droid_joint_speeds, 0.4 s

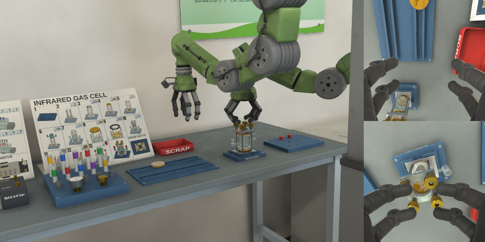R joints -33 6 31 78 119 141 82, 481 36 137, 13 -4 -99, 27 96 0, 29, tips 19 -22 131, 18 23 131, -18 19 130, -18 -19 131. L joints 4 8 49 57 119 149 -65, 562 233 179, 0 0 -100, 100 -1 0, 74, tips 19 45 146, 18 -45 147, -18 -45 146, -18 45 146. Torso joints 837. Base. Camera -702 881 467, 87 -44 -21, -46 -89 -5

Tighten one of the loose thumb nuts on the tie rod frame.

[0.17, -0.19, 0.21, -0.03, 0.39, -0.17, -1.73, 0.78, 0.000, 0.000, 0.000, 0.000, -0.001, -0.002, 0.000, 0.000, 0.000, 0.000, 0.000, 0.000, 0.00, 0.00, 0.00, 0.00, 0.00, 0.00, 0.00, 0.41, 0.000, 0.000, 0.000, 0.000, 0.000, 0.000, 0.000, 0.000, 0.000, 0.000, 0.000, 0.000, 0.000, 0.000, 0.000, 0.000]
